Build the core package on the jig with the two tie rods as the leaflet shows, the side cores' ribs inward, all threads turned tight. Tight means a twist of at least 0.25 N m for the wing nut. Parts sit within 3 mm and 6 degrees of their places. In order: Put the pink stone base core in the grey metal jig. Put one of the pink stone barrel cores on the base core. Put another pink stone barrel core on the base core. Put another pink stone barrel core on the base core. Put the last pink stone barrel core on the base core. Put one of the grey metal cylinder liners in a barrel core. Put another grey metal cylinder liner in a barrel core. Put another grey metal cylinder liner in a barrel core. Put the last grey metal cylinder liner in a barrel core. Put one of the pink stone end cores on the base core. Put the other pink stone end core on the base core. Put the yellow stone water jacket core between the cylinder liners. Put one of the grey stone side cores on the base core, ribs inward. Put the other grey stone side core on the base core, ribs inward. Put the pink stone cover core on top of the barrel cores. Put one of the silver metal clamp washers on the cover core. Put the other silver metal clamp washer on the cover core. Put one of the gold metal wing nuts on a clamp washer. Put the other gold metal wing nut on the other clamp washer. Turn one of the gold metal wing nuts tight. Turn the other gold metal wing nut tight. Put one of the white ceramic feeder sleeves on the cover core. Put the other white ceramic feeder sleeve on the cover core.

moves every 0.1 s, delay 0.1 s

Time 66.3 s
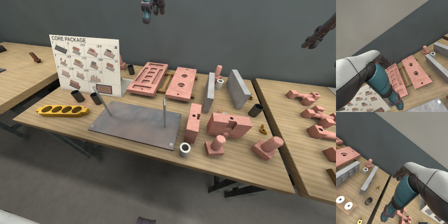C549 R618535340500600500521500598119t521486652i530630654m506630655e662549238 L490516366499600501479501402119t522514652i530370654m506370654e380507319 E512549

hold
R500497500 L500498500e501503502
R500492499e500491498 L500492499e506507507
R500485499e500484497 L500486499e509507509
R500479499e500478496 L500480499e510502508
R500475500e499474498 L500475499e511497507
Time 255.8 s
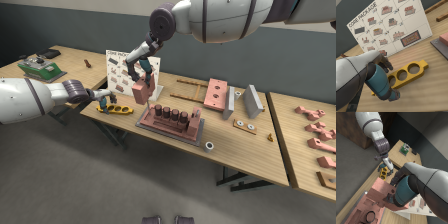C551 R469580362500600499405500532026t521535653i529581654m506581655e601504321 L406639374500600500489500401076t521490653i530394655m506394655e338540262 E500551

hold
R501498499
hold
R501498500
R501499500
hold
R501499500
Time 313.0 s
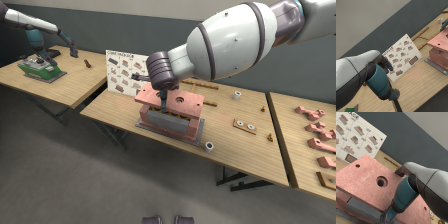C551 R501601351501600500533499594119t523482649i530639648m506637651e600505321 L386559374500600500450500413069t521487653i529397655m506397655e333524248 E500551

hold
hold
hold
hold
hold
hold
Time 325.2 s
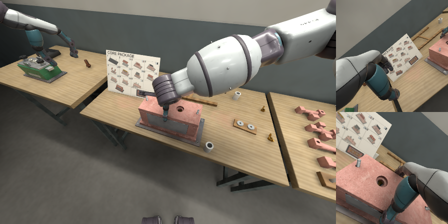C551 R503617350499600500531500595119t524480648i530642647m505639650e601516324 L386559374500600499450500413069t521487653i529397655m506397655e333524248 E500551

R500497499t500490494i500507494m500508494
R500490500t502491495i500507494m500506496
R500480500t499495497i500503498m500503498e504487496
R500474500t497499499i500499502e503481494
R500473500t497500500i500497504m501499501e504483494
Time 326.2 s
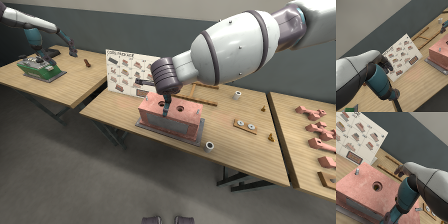C551 R503604349499600500531500595119t522471643i530645644m506646645e603508321 L386558374500600500450500413069t521487653i529397655m506397655e333524248 E500551

hold
hold
R500500501
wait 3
Ri499500500
Rt500502502i497497503m499485503
Rt500507506i495491507m500440493
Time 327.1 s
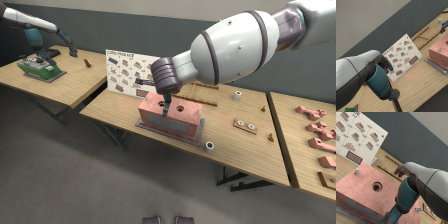C551 R503604350500600500531501595119t522471643i530645644m506646645e603508321 L386558374500600500450500413069t521487653i529397655m506397655e333524248 E500551

Rt501512508i493487508m501420468
Rt503513507i494487506m503434452
Rt500509504
Rm501490478
Rm501497490
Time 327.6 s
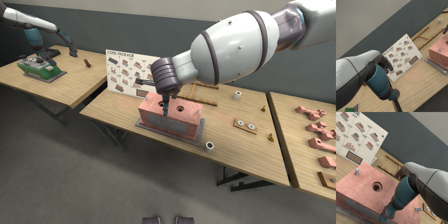C551 R503604350500600500531501595089t523485651i522630652m508557603e603508321 L386558374500600500450500413069t521487653i529397655m506397655e333524248 E500551

Rm500499494
R503498500t499505501i500497501
R507493500500501500500t499508501i500494502
R521489499500503500500t500510501i500491502
R542490498500506500500t500510500i500490501e537495479
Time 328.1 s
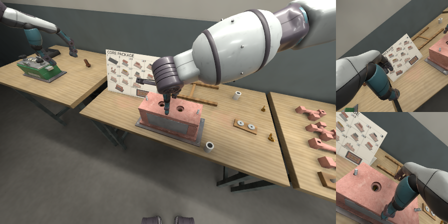C551 R505603350500600500532501595079t521491653i521627654m508555593e604507320 L386558374500600500450500413069t521487653i529397655m506397655e334524248 E500551

R560492497500508500500t500510500i500490500e550496469
R566493496500509501500t500511500i500491499e555497462
R567495495499510500500t500511500i500490500e554505460
R565493497500510500500t500510497i500490497e550505457
R563500497500509499500t501510490i500489491e547509457
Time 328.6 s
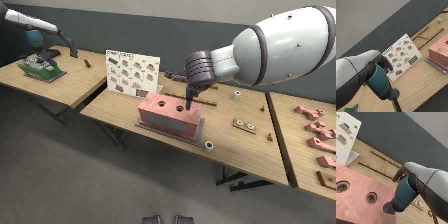C551 R533600349499600500545501589054t521508653i522610655m508555593e629507304 L386559374500600500450500413069t521487653i529397655m506397655e333524248 E500551

R560513496500508499500t502511483i502490486e541515460
R558525497500508499500t502509483i503491484e535521464
R556532498500509499500t501504490i501497492e531525467
R556536498500509499500t500502496i501498495e528524467
R555536497500508500500t500501499e527523464
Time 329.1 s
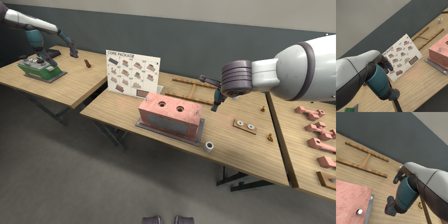C551 R565608347499600500558501581030t524523634i524593637m508555593e651516283 L386559374500600500450500413069t521487653i529397655m506397655e333524248 E500551

R554536496500508500500t501501500e524523465
R555536497500508499500e520522467
R555537497500508499500e517520469
R554536497501508499500e515520469
R549534498501507500500t499499500
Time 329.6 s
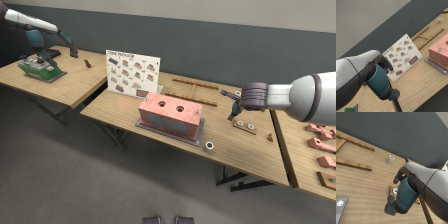C551 R594627346499600499570501572028t525525634i525592635m508555593e663528265 L386559374500600500450500413069t521487653i529397655m506397655e333524248 E500551

R542531498501506500500e509521477
R529525498e507519482
R514517499500502499500e504515491
R503510500
hold
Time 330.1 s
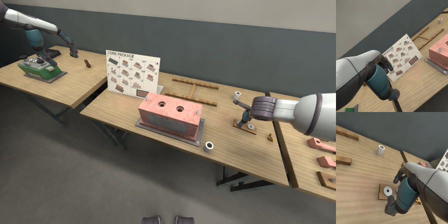C551 R613641345499600500576501565029t524524634i525592635m508555593e667538254 L386559374500600500450500413069t521487653i529397655m506397655e333524248 E500551

R499501501501500500500
hold
hold
R502503502
R503508504e499506502
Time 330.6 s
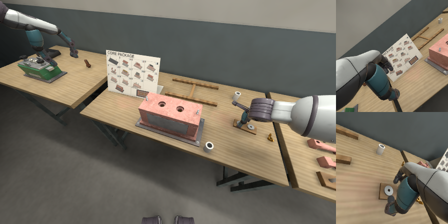C551 R613643345500600500576500565029t524524634i525592635m508555593e667539255 L386559374500600500450500413069t521487653i529397655m506397655e333524248 E500551

R503515505e499510503
R502519504
R501516502
R500510500
R500505500
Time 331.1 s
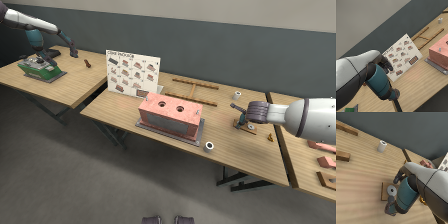C551 R614650347500600500576500565029t524524634i525592635m508555593e666542257 L386559374500600500450500413069t521487653i529397655m506397655e333524248 E500551

hold
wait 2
Rt500503500i500497500
Rt500504500i500495500
hold
Rt500504499i500495500
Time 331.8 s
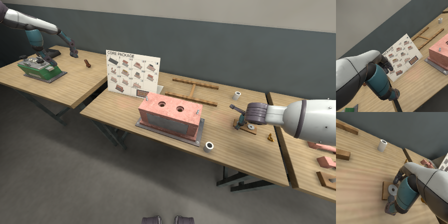C551 R614651347500600500576500565026t524526634i525590635m508555593e666542257 L386559374500600500450500413069t521487653i529397655m506397655e333524248 E500551

Rt500504499i500495500
Rt500503500i501495500
Rt500503500i501495500
Ri500499500
Rt500500499i500499499
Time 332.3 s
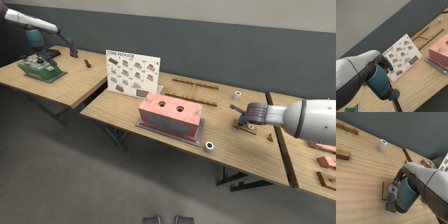C551 R614651347500600500576500565017t524531633i526583635m508555593e666542257 L386559374500600500450500413069t521487653i529397655m506397655e333524248 E500551

R500501500t500503499i500496498m500500497
Rt501506498i501492497m500499496
R500501500m500500496
Rt501507498i502491498m500500496
Rm500500496
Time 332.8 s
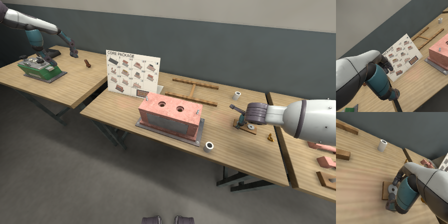C551 R614651347500600500576500565016t524532633i526582635m508554589e666542258 L386559374500600500450500413069t521487653i529397655m506397655e334524248 E500551

Ri501491497m500500496
R500502500t500507497m500500496
hold
Rm500500496
hold
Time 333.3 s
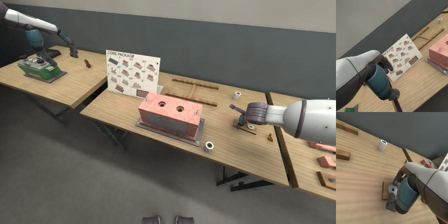C551 R614651347500600500576500565015t524532633i526582635m508554583e666542258 L386559374500600500450500413069t521487653i529397655m506397655e334524248 E500551

R500497500m500501497
R500489500
R492477501
R476466503
R460460505e492488522
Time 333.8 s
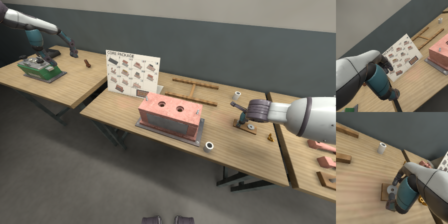C551 R612645347500600500576500565016t524532634i526582635m508555579e667542256 L386559374500600500450500413069t521487653i529397655m506397655e333524248 E500551

R449461506e486488534
R445463507e481488541
R443465507e478485545
R443465507e474485547
R443464507e472485546
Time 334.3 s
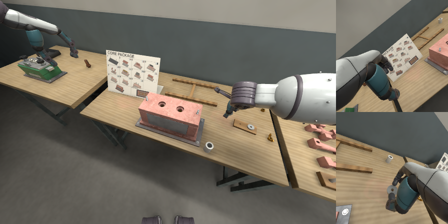C551 R585625350500600501576500565016t524532634i526582636m508555579e659535272 L386559374500600499450499413069t521487653i529397655m506397655e333524248 E500551

R443462507e468482546
R443464506e464482546
R441469507e460485546
R438478508e453486548
R436486508e448490548
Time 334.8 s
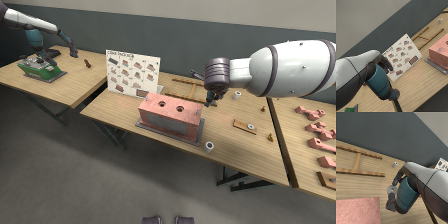C551 R555607353500600501576500565016t524532634i526582636m508555579e642528296 L386559374500600500450500413069t521487653i529397655m506397655e333525248 E500551

R435492507e444496546
R434493508500499500500e439485542
R433493508e434478538
R434493507e432472532
R435493507e432475527
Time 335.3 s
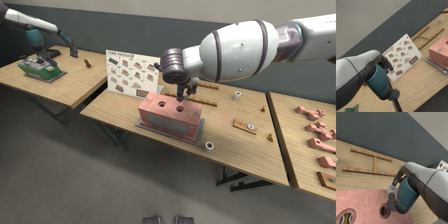C551 R520603357500600500576500565016t524532634i526582636m508555579e612520319 L386559374500600499450499413069t521487653i529397655m506397655e333524248 E500551

R435492508501500500500e436485522
R435494507e434490519
R435493507e432483513
R435494507e433488509
R443498506e445499507
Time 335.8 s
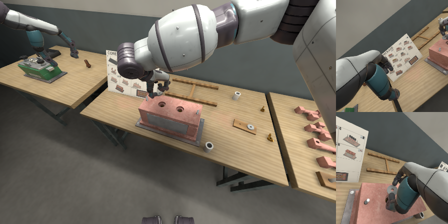C551 R486601361501600500576499565016t524532634i526582636m508555579e575511331 L386560374500600499450499413069t521487653i529397655m506397655e333525248 E500551

R460509504e462510506
R477510504e478508503
R492512501e491508502
R500508500
R502504500
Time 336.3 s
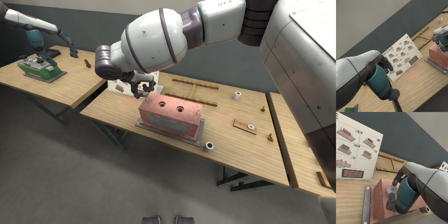C551 R470604362501600500576499565016t524532634i526582636m508555579e556513333 L386559374500600500450500413069t521487653i529397655m506397655e334525248 E500551

R501504499
hold
hold
hold
hold
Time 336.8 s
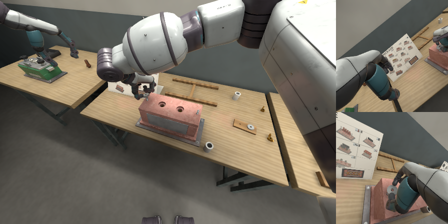C551 R471606362500600500576500565016t524532634i526582636m508555579e557514333 L386559374500600500450500413069t521487653i529397655m506397655e334524248 E500551

hold
R500500500
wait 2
R501498499504500505500
R501497498508500509500
R502497497509499510500
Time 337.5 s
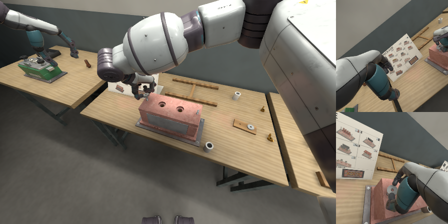C551 R471605362498600502576500566016t524532634i526582636m508555579e558514333 L386560374500600500450500413069t521487653i529397655m506397655e334524248 E500551

R502498498507499509500
R501498499504500506500
hold
hold
hold
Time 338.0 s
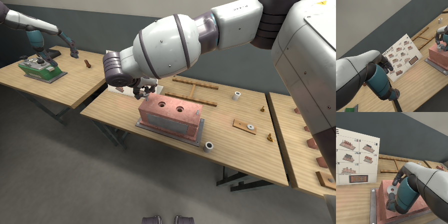C551 R470604362485598513575503566016t524532634i526582636m508555579e565514333 L386559374500600500450500413069t521487653i529397655m506397655e333524248 E500551

hold
hold
hold
hold
hold
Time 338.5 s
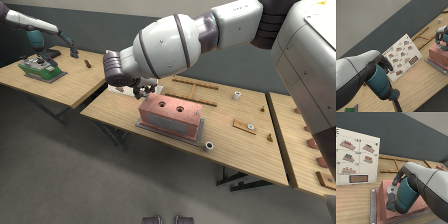C551 R470604362485598513575503566016t524532634i526582636m508555579e565514333 L386559374500600500450500413069t521487653i529397655m506397655e333524248 E500551

R501501500505500504500e504498499
R502502499510499507500
R503502498511499508500
R502502498509499508500
Re508507500
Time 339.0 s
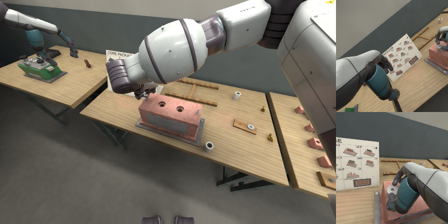C551 R471604362476594524574502567016t524532634i526582636m508555579e568514332 L386559374500600500450500413069t521487653i529397655m506397655e333524248 E500551

Re506511501 Le500502500
Re506514502
hold
Re503507501
Le500495498
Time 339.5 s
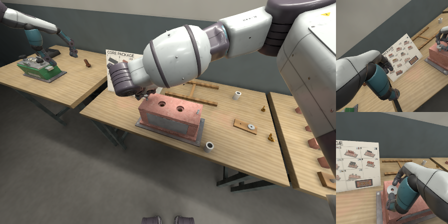C551 R471604362473593527574502567016t524532634i526582636m508555579e572519332 L386558374500600500450500413069t521487653i529397655m506397655e334524248 E500551

hold
hold
hold
hold
R500500500501500500500
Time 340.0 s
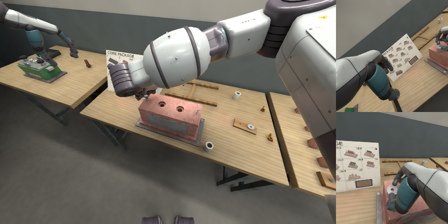C551 R471604362474593527574502567016t524533634i526582636m508555579e572520333 L386559374500600500450500413069t521487653i529397655m506397655e333524248 E500551

R501502500503500502500
R500505500506500503500
R500506500505500502500
R499506499
R499506500
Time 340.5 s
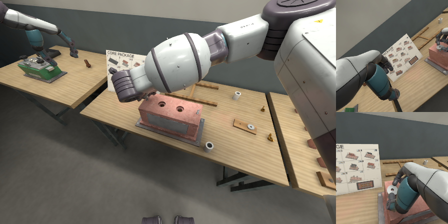C551 R471606362471590532574500567016t524533634i526582636m508555579e572521333 L386559374500600500450500413069t521487653i529397655m506397655e333524248 E500551

R500506500
R500506500
R500506500
R500506500
R500506500
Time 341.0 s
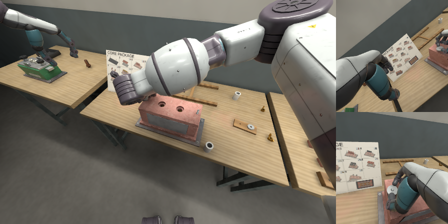C551 R471609362471590532574500567016t524533633i526582636m508555579e572524334 L386559374500600500450500413069t521487653i529397655m506397655e333524248 E500551

R500506500
R500506500
R500505500
R500505500
R500505500e498500500
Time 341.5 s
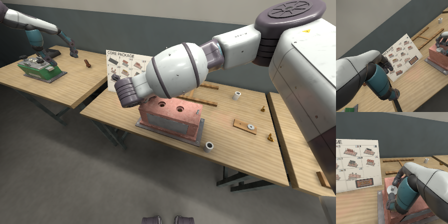C551 R471613362471590532574500567016t524533633i526582636m508555579e572526334 L386559374500600500450500413069t521487653i529397655m506397655e333524248 E500551

hold
hold
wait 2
Rt500505498i501494498
R500499500t500501500i500499500
Rt500499500i500501500
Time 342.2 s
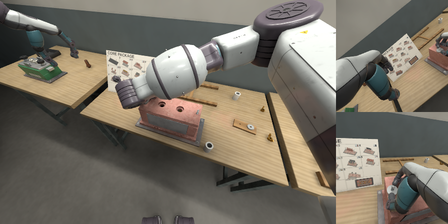C551 R471614363471590532574500567016t525533633i526582636m508555579e571527334 L386559374500600500450500413069t521487653i529397655m506397655e333524248 E500551

hold
Rt500498500i500502500
Rt500496500i499505500m500499505
R499498500t500493501i499507500m500498509
R499494500t500494500i499507499m500498509
